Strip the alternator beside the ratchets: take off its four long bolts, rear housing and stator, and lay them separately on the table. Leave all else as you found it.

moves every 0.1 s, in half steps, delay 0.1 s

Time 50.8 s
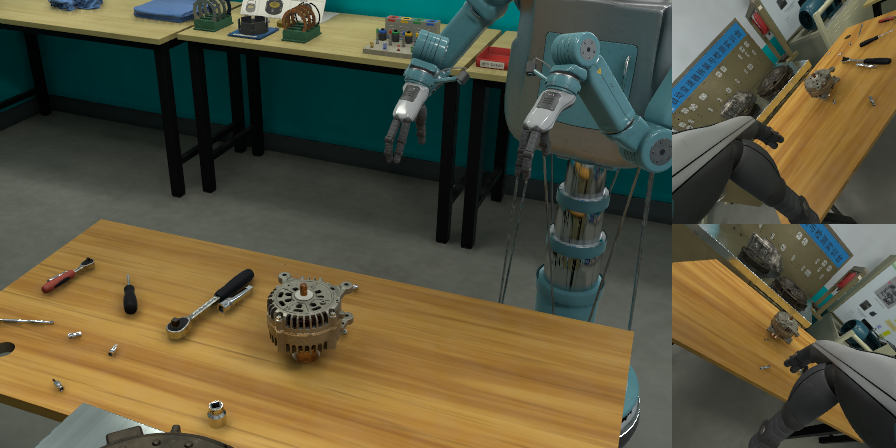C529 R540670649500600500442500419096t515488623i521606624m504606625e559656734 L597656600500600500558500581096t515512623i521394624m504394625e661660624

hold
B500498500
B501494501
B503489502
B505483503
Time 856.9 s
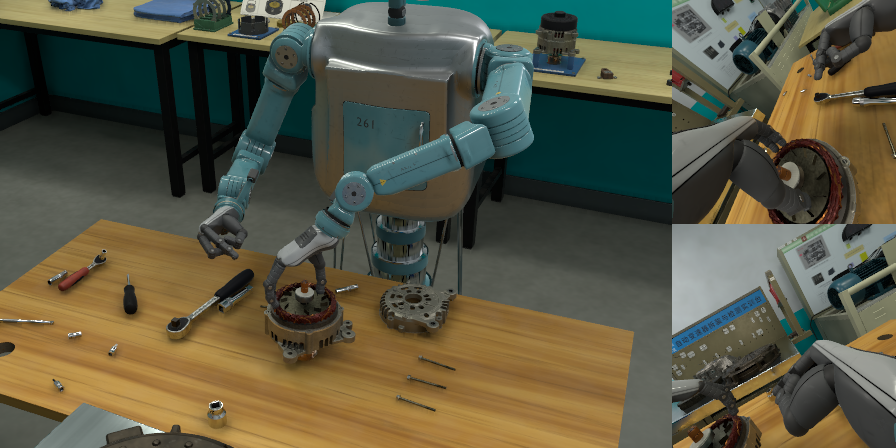C529 R451695579552527419419488443000t521544581i517548625m506544575e449695703 L483701554499600500592501538076t515494625i522404625m504403625e573627572

Lt500517498i499487496m500487498
Lt500517497i499484493m500483494
Lt500515494i499483490m500483491
Lt500513494i500486491m500486491
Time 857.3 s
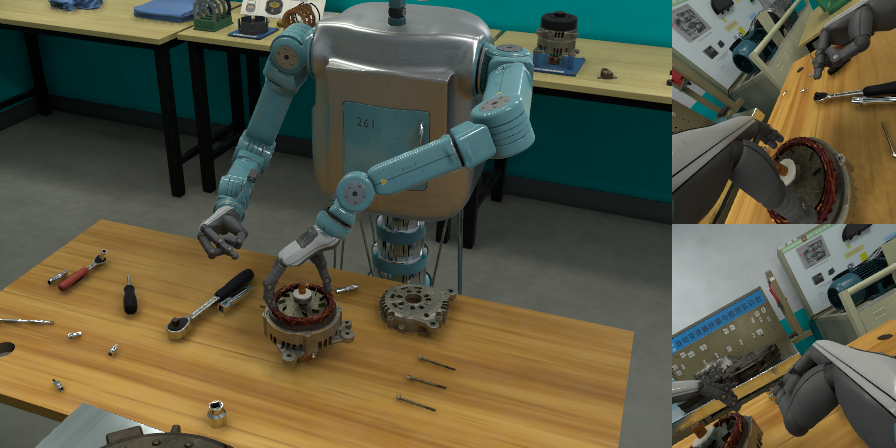C529 R451695579552527419419488443000t521544581i517548625m506544575e449695703 L483701554499600500592501538096t515510623i521391622m504391623e573627572

Lt500508495i500492495m500493495
Li500499499m500499499
Lt500501499i500502502m500503502
Li500504503m500504503
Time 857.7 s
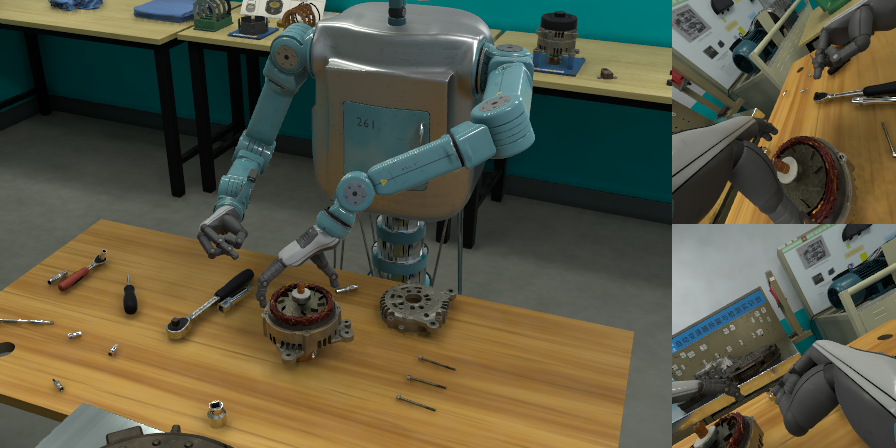C529 R451695579552527419419488443000t521544581i517548625m506544575e449695703 L483701554499600500592501538096t515522617i521379614m504378615e573627572

Li500504503m500504503
Lt502500500i500504502
hold
Li500501501
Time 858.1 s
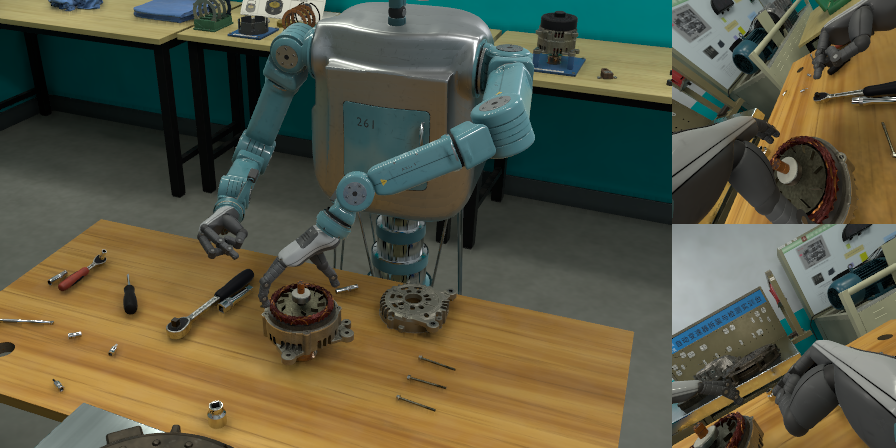C529 R451695579552527419419488443000t521544581i517548625m506544575e449695703 L483701554499600500592501538096t516522617i521384618m504383619e573627572

hold
hold
Lt498500500
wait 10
L500498500
L502492501
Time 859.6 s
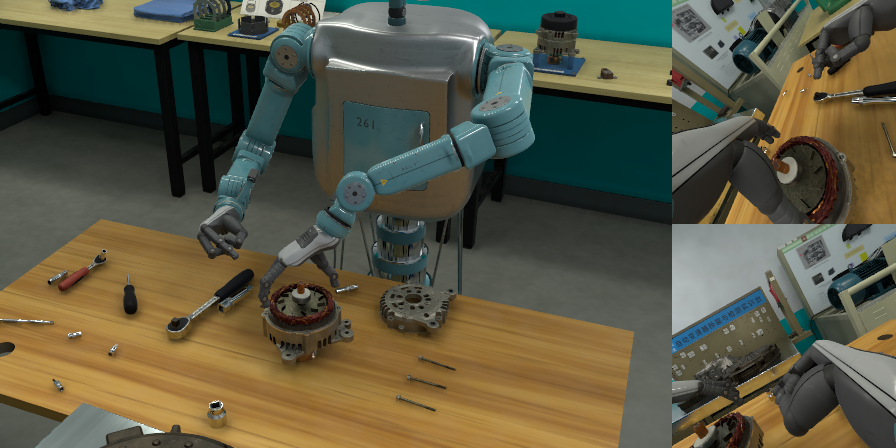C529 R451695579552527419419488443000t521544581i517548625m506544575e449695703 L483701554499600500592501538096t515522617i521384618m504383619e573627572

L502486501
L500480500
L500472500
L500462500
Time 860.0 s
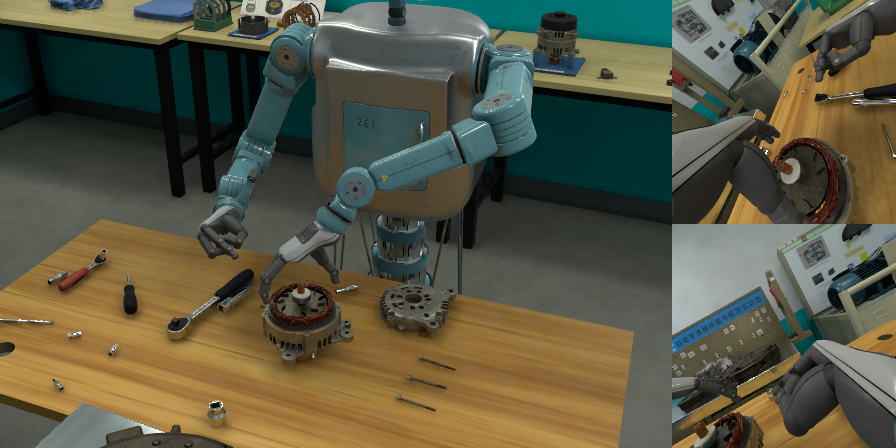C529 R451695579552527419419488443000t521544581i517548625m506544575e449695703 L484698554499600500592501538096t515522617i521384618m504383619e574625571

L500456500
L500454500
L500462500
L500470500
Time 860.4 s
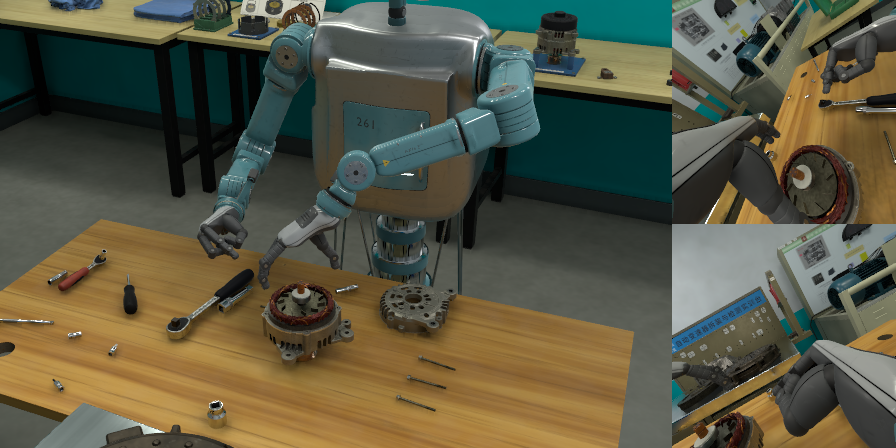C529 R451695579552527419419488443000t521544581i517548625m506544575e449695703 L484689554499600500592501538096t515522617i521384618m504383619e576621571

L500482500
hold
hold
hold
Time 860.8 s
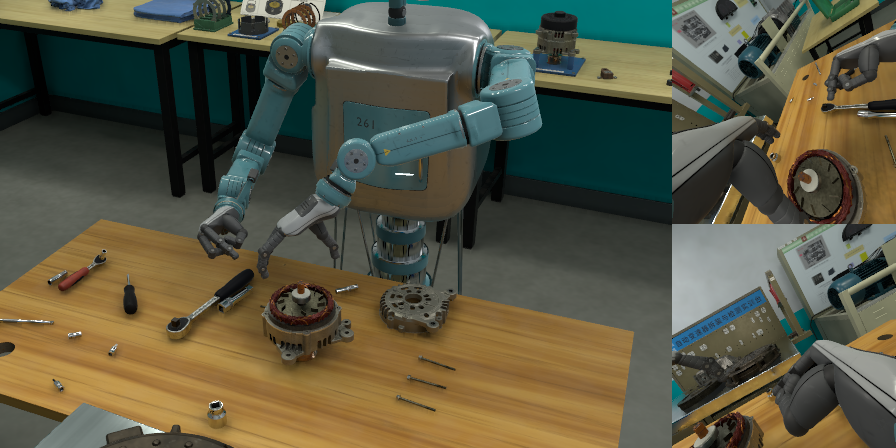C529 R451695579552527419419488443000t521544581i517548625m506544575e449695703 L484685554499600500592501538096t515522617i521384618m504383619e576619571

hold
Lt500499501i499502501m500512502
Lt500496503i497505503m500540498
Lt500492505i495508505m501562477
Lt500491504i495508504m502556456
Lt500494503i497506503m504531459
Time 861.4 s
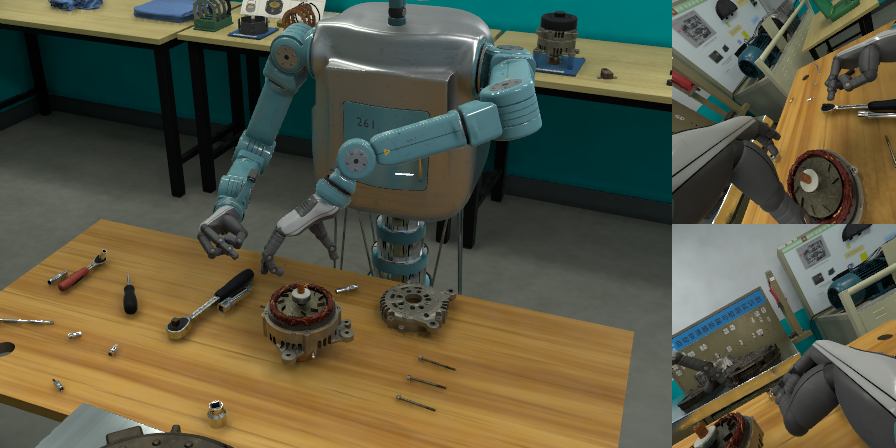C529 R451695579552527419419488443000t521544581i517548625m506544575e449695703 L484685554499600500592501538096t515519620i518388621m502425615e576619571

hold
Lm500502494
Lm500501499
hold
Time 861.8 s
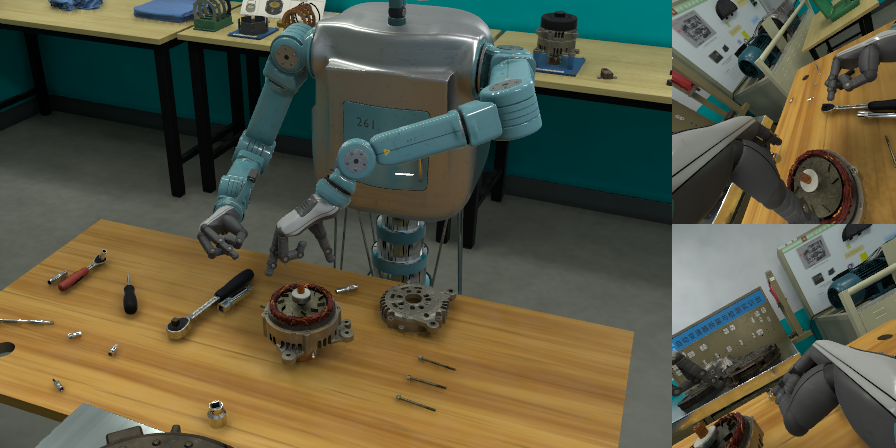C529 R451695579552527419419488443000t521544581i517548625m506544575e449695703 L483685554499600500592501538072t515513623i515396624m506456575e576619571

Rt500501506i499507502
Rt498494526i498525504
Rt496471542i498538503
Rt495452535i499544498
Rt496451516
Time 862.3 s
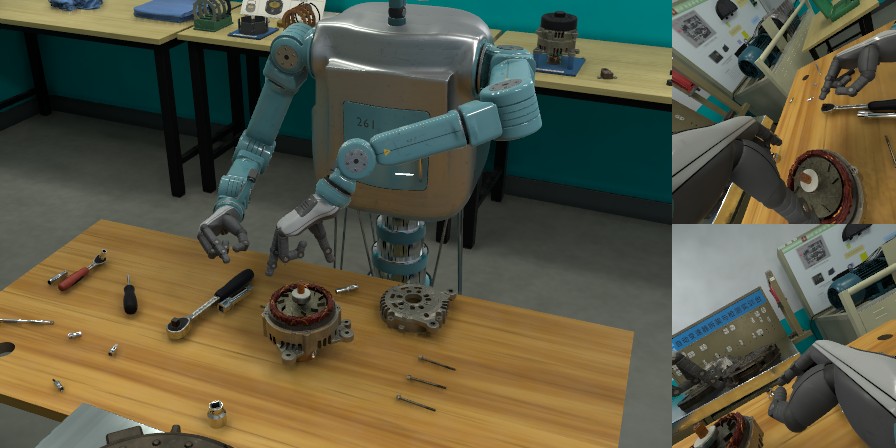C529 R451695579552527419419488443016t518529616i515576629m506544575e449695703 L484685554499600500592501538071t515513623i515396624m506456575e576619571

Rt498472502
Rt499487498i500513496
Rt500495498
Rt500497499i500508498
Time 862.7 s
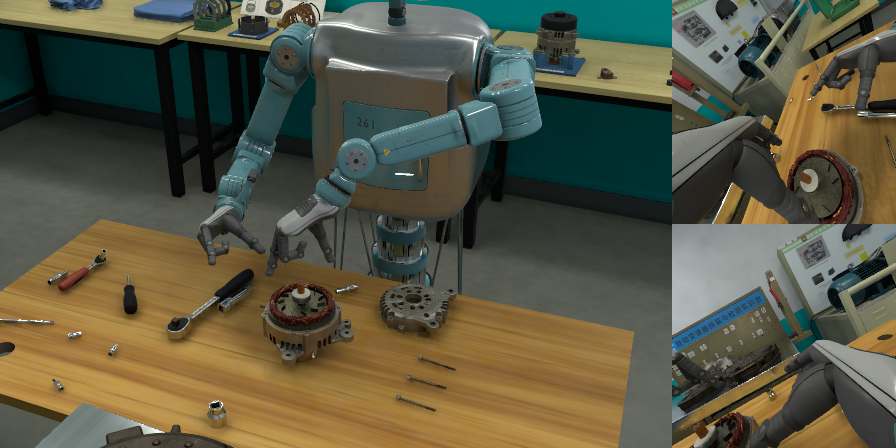C529 R451695579552527419419488443066t515490624i515600626m506544575e449695703 L484685554499600500592501538071t515513623i515396624m506456575e576619571

Rt500502501i500502500 L504500500502498501500t500496501i500502500e504494500
L511500496505496504500e514498498
L519500491510492511500e531506494
Rt500501500 L531504485517490516500
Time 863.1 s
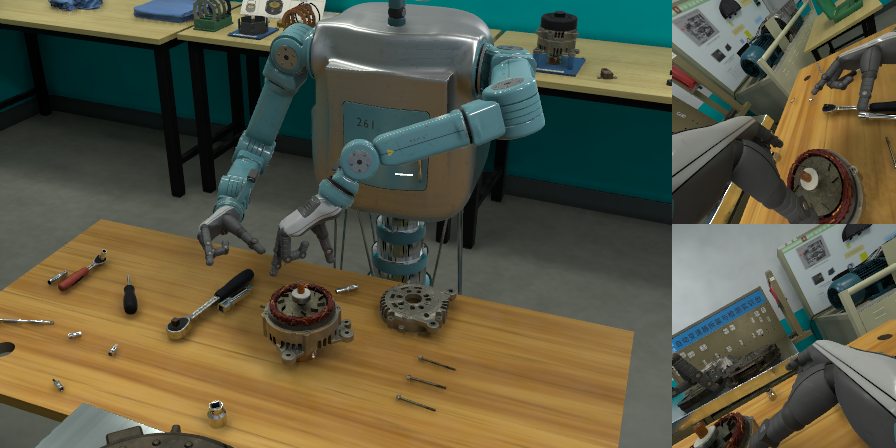C529 R451695579552527419419488443067t515491624i515601625m506544575e449696703 L485685554497600502591502540065t515509624i515401626m506456575e577618571

L537504481521486521500i500496499
L542504479522484523500
L544504480523484526500
L545506478525484527500
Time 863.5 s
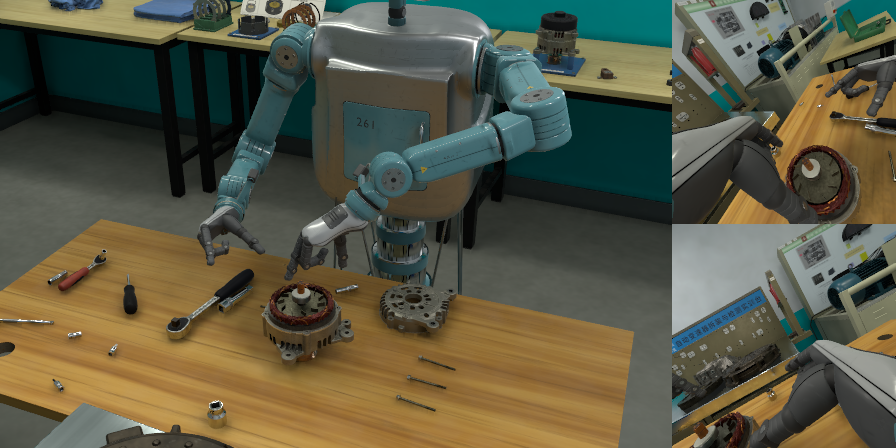C529 R451695579552527419419488443066t515492624i515601625m506544575e449695703 L492686550481597516586509550066t515509624i515399625m506456575e589623570

L541506481526484525500
L536510483524484524500
L530512487524484524500
L522516490523484526500
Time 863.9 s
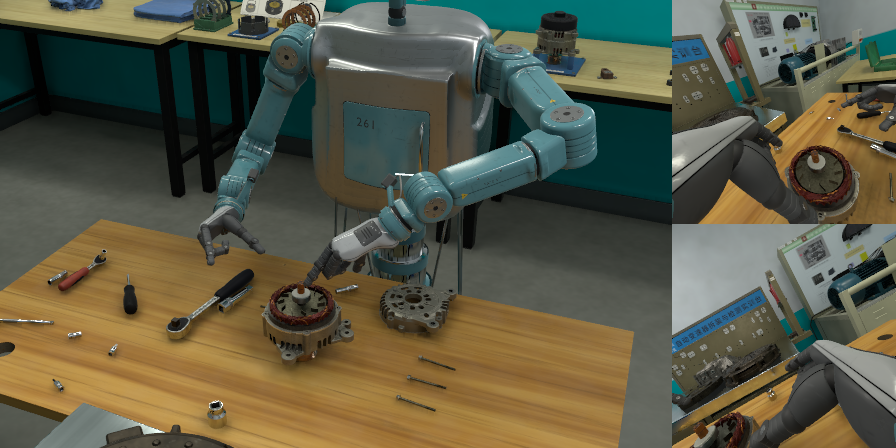C529 R451695579552527419419488443066t515491624i515601625m506544575e449695703 L500687547461587529577514562067t515509624i515398625m506456575e603631571

R501500498 L517518492525484527500
R502502496500496500500 L513518495526484525500
R507506490501490498500 L511518496526484525500
R515510481500484496500 L511520496523484526500
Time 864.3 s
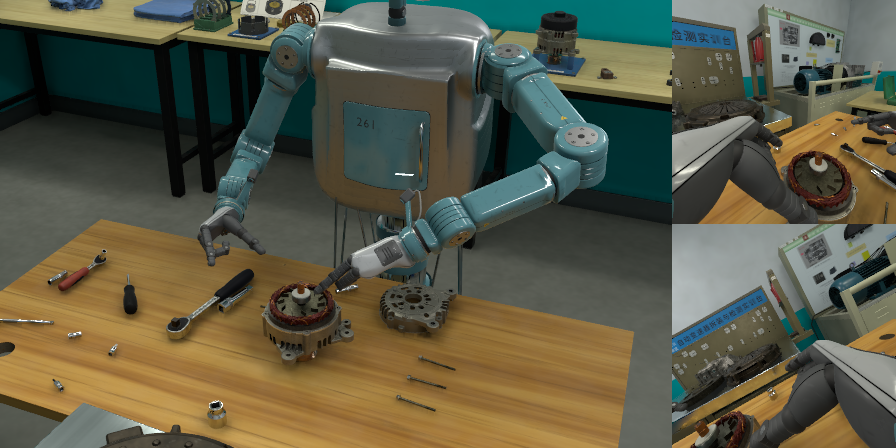C529 R451695578554527420420488442066t515491624i515601625m506544575e448695703 L502690546442572538566515573067t515509624i515398625m506456575e610642574

R522512470501478494500 L511522496523482526500
R528516462501470492500 L511520496524482524500
R531520459502466490500 L510520498524484524500
R531522459503466488500 L507522499524484524500
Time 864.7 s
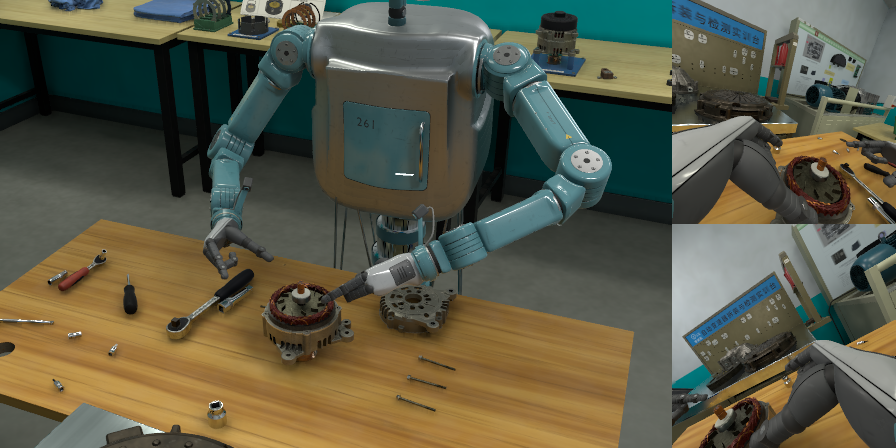C529 R457698572569524432431492428066t515491624i515601625m506544575e436689696 L504693545425553541554512583067t515509624i515398625m506456575e614655580

R530520458502466490500 L504528502523484526500
R525522459502466490500 L494534504523484526500
R524522462503470493500e468428400 L486542507524484524500
R526518468504476495500e495456419 L480542511521486521500
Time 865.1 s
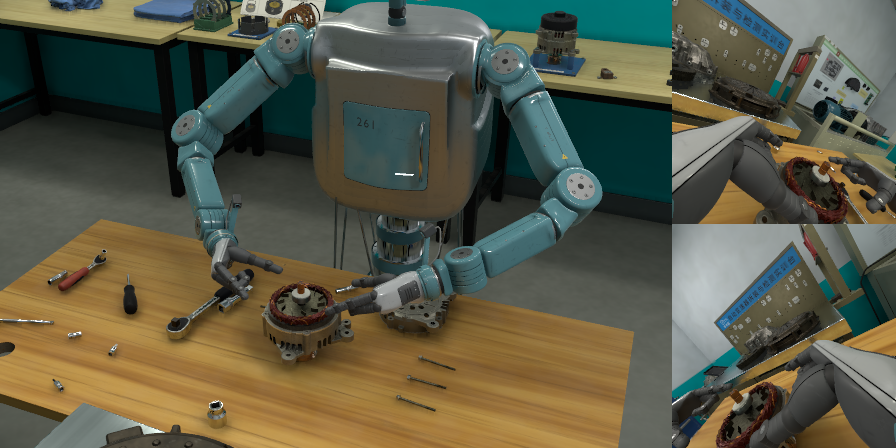C529 R464702564585519450450497413066t515491624i515601625m506544575e420673676 L504699546413531539542505591067t515509624i515398625m506456575e614671589

R531516475503480497500e510478439 L477536512515490515500
R531512481501488498500e514494460 L475526511508494510500
R525510487 L475516511505496504500
R522506490 L475510511
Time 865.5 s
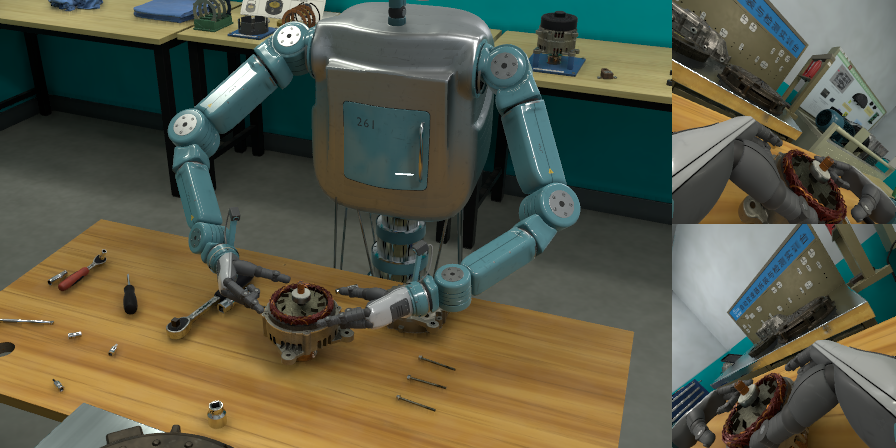C529 R470705559590517461460500408066t515491624i515601625m506544575e421667663 L498705548408518535536500593067t515509624i515398625m506456575e606682597

R517504492 L481506509
R513504495 L486504507
L492502503
hold
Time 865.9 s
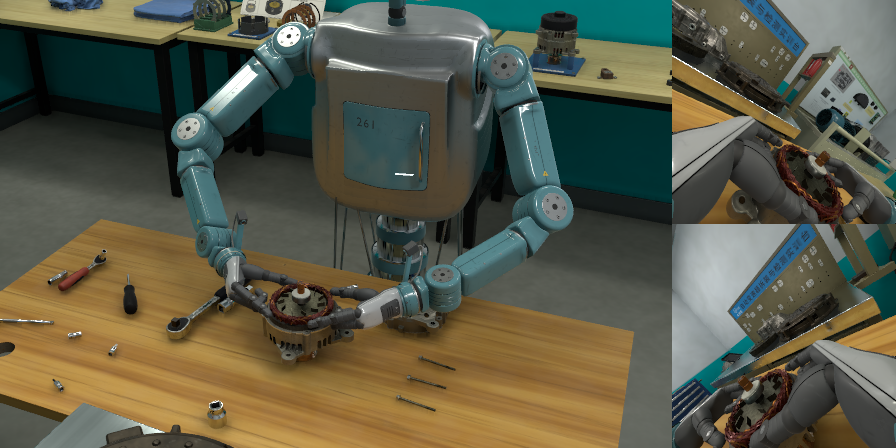C529 R473706558590517461460500408066t515491624i515601625m506544575e423669661 L495706549408518535535500594067t515509624i515398625m506456575e603684598

R500500500
L500500500
hold
R504500500 L497500501
R508500497 L492500503
R511500496 L489500506
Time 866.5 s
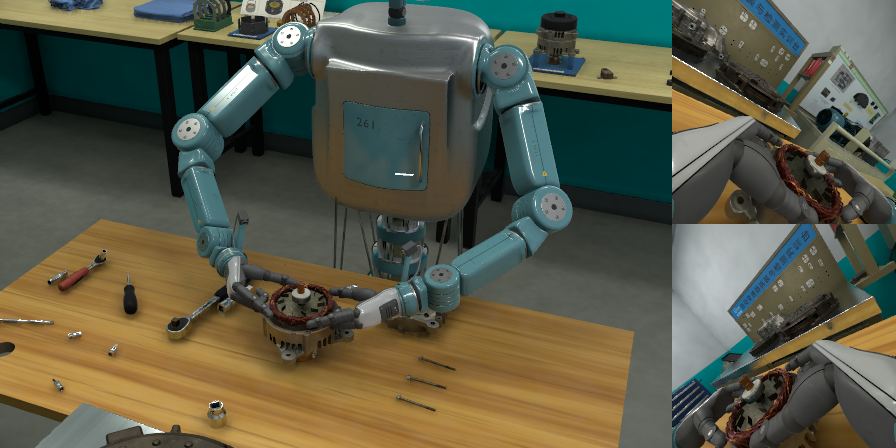C529 R474706558590517461460499408066t515491624i515601625m506544575e423669661 L494706549408518535535500594067t515509624i515398625m506456575e603684598

R513500495 L487500505
R516500494 L487498505
R519500493t500502501 L483498508t501499501
R523500493500498500500 L480498511
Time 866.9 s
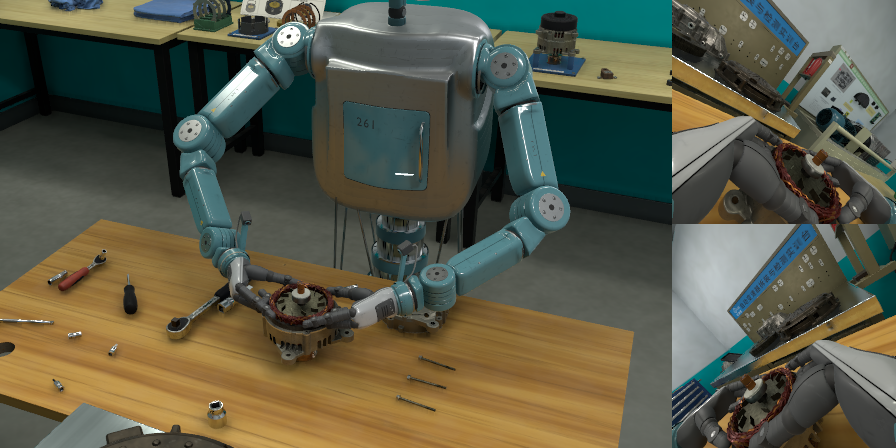C529 R475706557590518460460500408069t515489623i515602625m506543573e424670660 L493706550408518534535500594069t514511623i515397625m506457573e602684598

R527500493t501505502 L477500512t501496501
R530500492t501504501i500499500 L474500515501502503500i500503501
R535498491t501508503i500493502m500500502 L470500517t501491503i500508502m500500501
R537498490m500500501 L469500519m500499500
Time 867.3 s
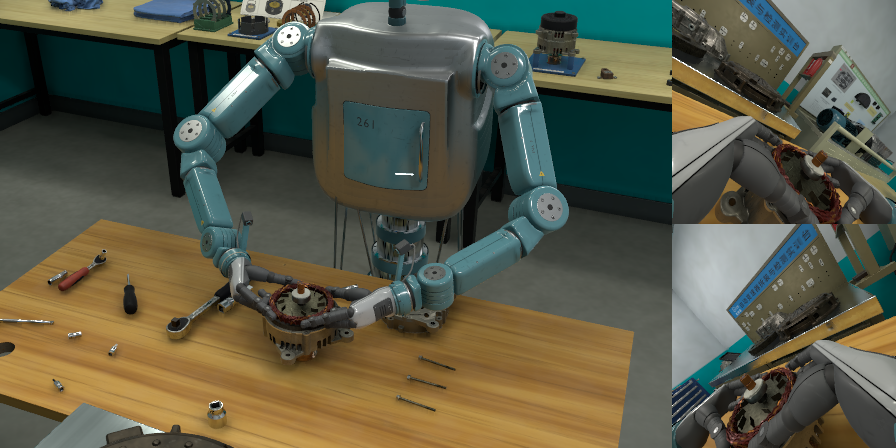C529 R475706556590519460460500409071t515486622i515601625m507543571e424670660 L492706550408519534534500594071t514514622i515398625m506457571e601684597

R540498489m500500501 L469500521
R541498492 L468500523m500500501
R543498493m499500502 Lm500500501
Rm499500502
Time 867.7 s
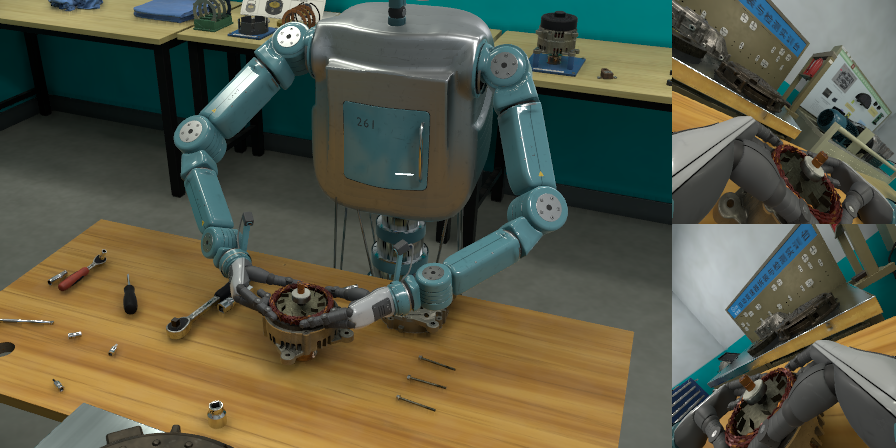C529 R475706556590519460459500409072t515484621i515599626m507543568e425670660 L491706549408519533534500594074t514517621i515400626m507456568e601684597

hold
Rm500500502 L470502524
hold
Rt501511504m500500502 Lm500501502
R543500493 L471502526
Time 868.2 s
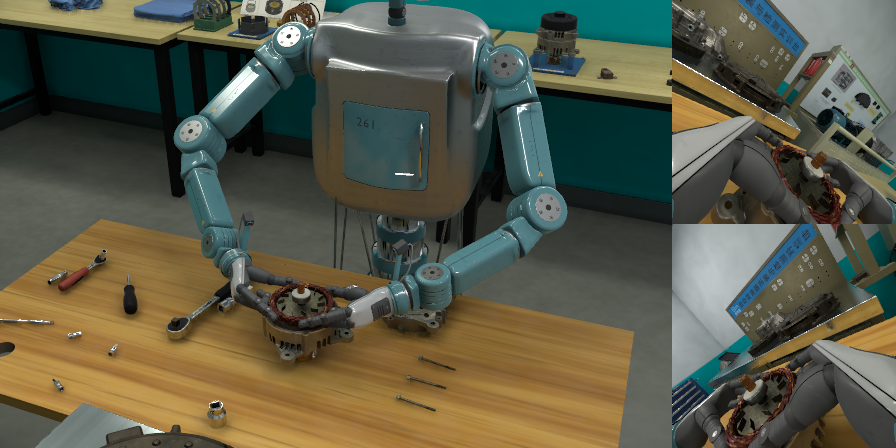C529 R476706556590519460459500409073t514484621i515600626m506544567e425670659 L491706549408519533534500594075t513518621i514400625m507455567e600684597

R544500494m500499503 L470502528m500501503
Rm500499504
R546500496 L469502530
R547500497 L468502532m500501504
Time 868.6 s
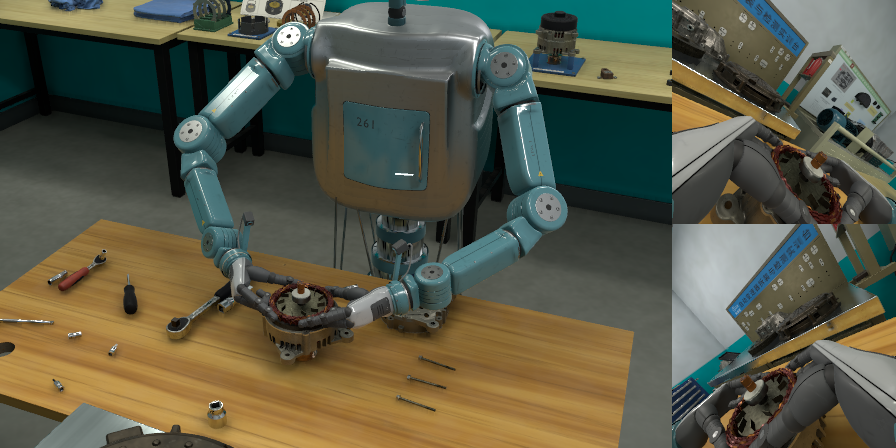C529 R476706555590519460460500409074t513483621i514600626m506544566e425669659 L491706549408519533534500594075t513518621i514400625m507455567e600684597

R547502497 L467502534
R547502497
L466504533
R550502496
hold
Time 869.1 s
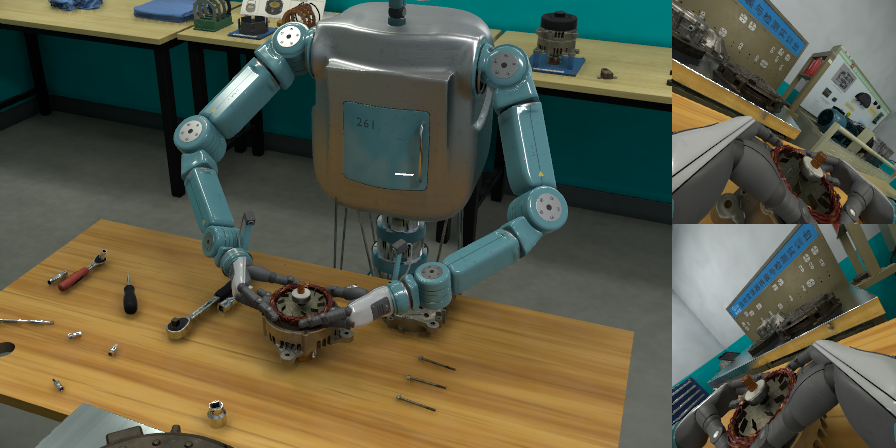C529 R476706555589520460459499409075t513483621i514600625m506544566e425670659 L491706549408519533534501594075t513518621i514400625m507455567e601684597

hold
hold
hold
hold
R548502495
hold
L464502532
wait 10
R544502496m500499505 L467502529
R539500496 L471502526
R537500497 L473500525
R534500498 L477500522
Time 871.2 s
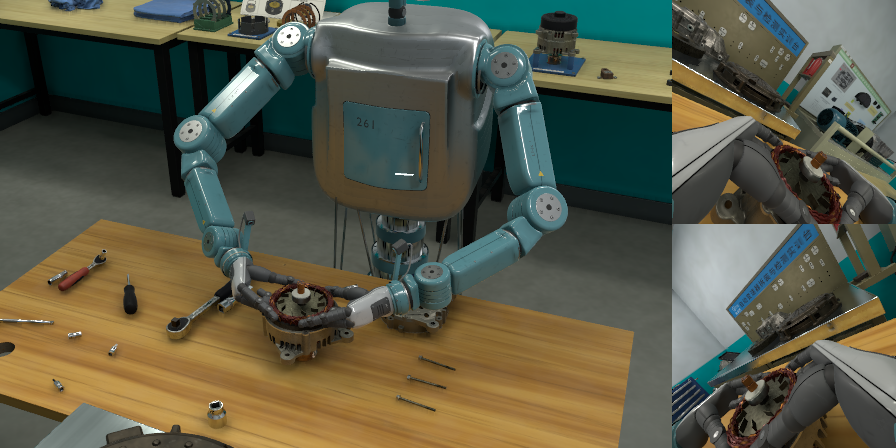C529 R476706555590520460460499409074t513483621i514600625m506544566e425669659 L491706549408519533534500594075t513517621i514400625m507455567e600684597

hold
R532500497 L477500522
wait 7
R535498496 L474500523
R539498496 L471498524
R542496495 L466496526
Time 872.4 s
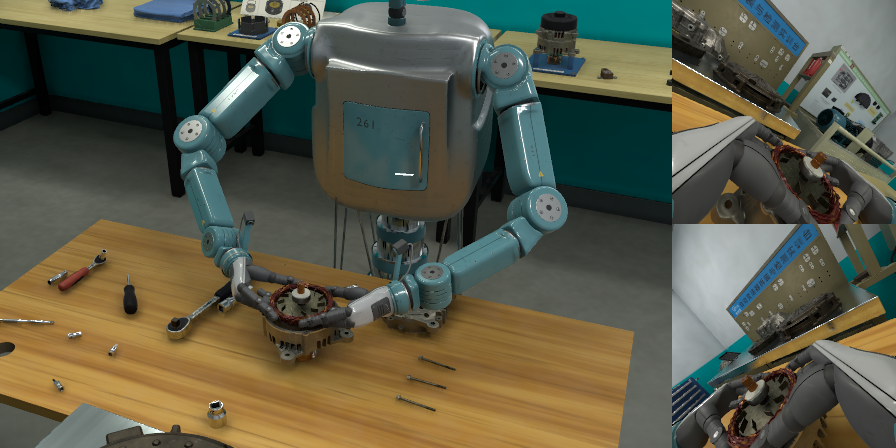C529 R476706555590520460460500409074t513483621i514600625m506544567e425669659 L491706549408519533534500594075t513517621i514400625m507455567e600684597

R544496494
R544494494 L465494528
R545492492
L465492528
R547490493
L463490529
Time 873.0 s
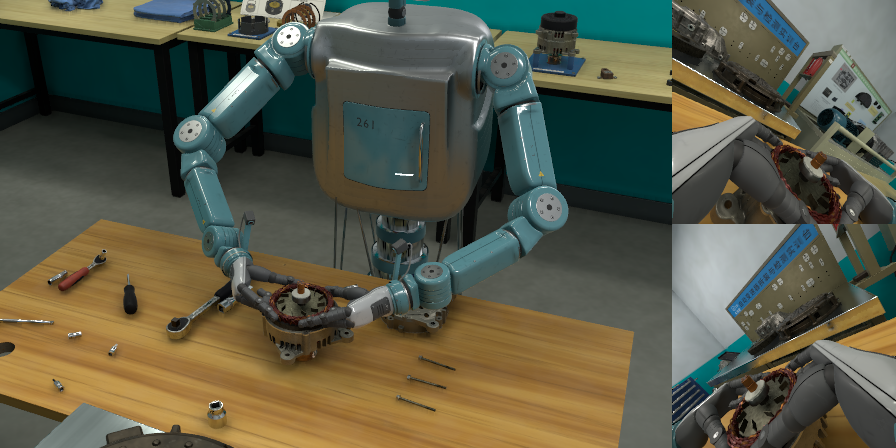C529 R476706555590520460459500409075t512483621i514600625m506544566e425669659 L491706549408519533534500594075t512518621i514400625m507455567e601683597

R547488493
L465488530
R547486493
L464486527
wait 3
R547482493 L465484530
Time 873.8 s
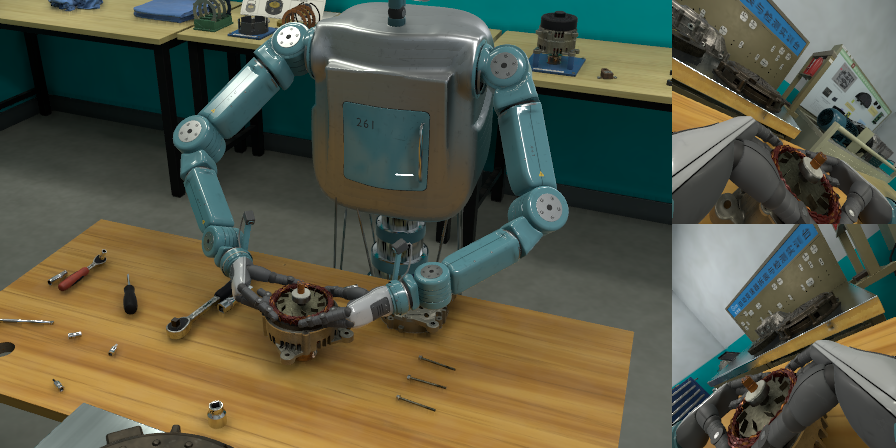C529 R476706555590520460459500409075t512483621i514600625m506544566e424669660 L490706549408519534534499594075t512518621i514400625m507455567e601683596

R547480493 L463482529
R547478493 L463480529
R547476493 L463478529
hold
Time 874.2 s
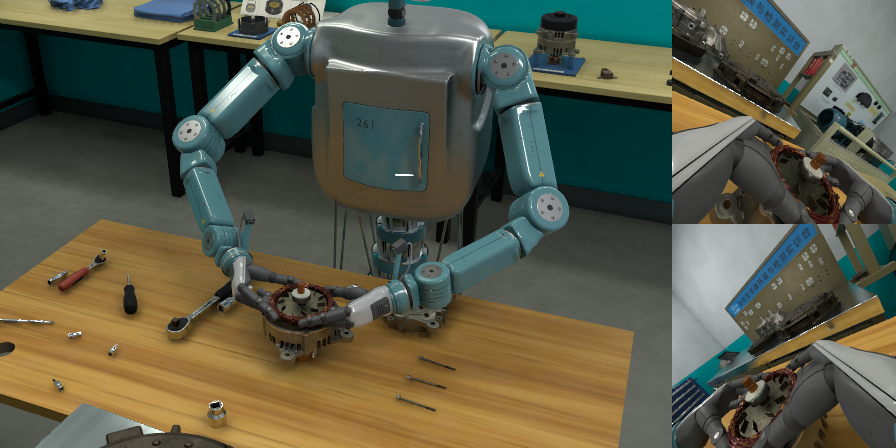C529 R476706555590520460459501409075t511482621i514600625m506544566e424669660 L490705549408519534534499594075t511518621i514400625m507455566e601683596

L464478527
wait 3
R548476491
R548474491 L464476527
R548472491 L461474528
L461472528
hold
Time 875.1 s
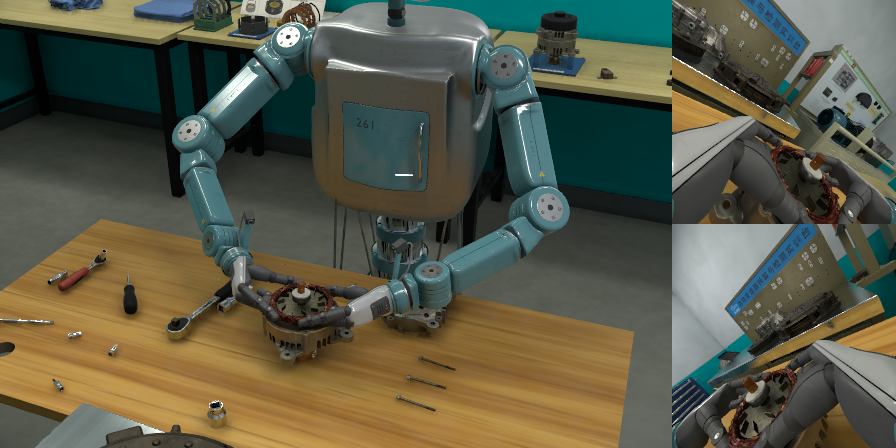C529 R476705555590520460459501409075t511482621i514600625m506544566e424669660 L490705549408519534534499594075t510518620i514400625m507455566e601683596

hold
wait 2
R548470491
L463476529
R548468491 L461474528
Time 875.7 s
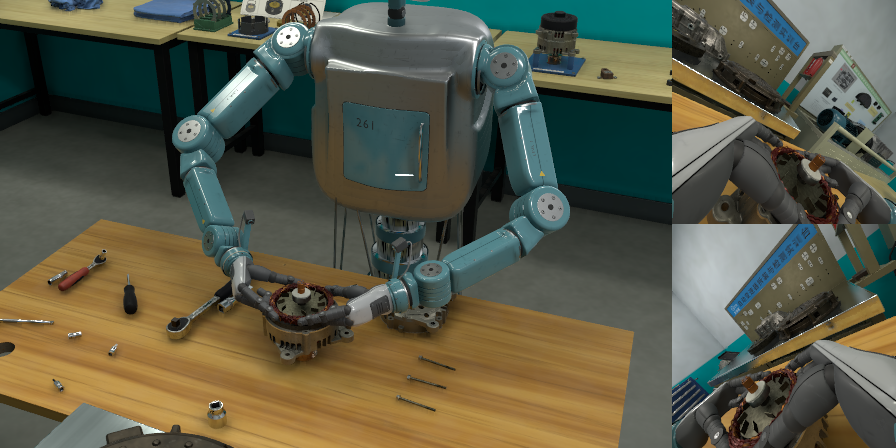C529 R476705555590520460459501409075t510482620i514600625m506544566e424669660 L490705549408519534534499594076t508518620i514401626m507455566e601683596

R548468491 L461472528
hold
hold
hold
